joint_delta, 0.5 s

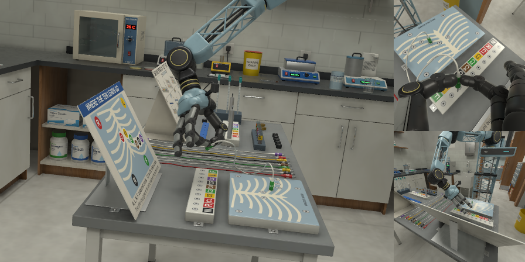R joints 52 89 43 71 -27 68 -47, 652 -196 929, -31 58 -75, 85 52 6, 3, tips 0 -16 158, 30 99 174, 0 10 161, -30 99 174. Torso joints 830. Camera 908 1138 1298, -15 -96 -24, -99 13 9

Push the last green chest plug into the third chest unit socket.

R513637570420656538579497t500516489i500497502m500473480r500497502
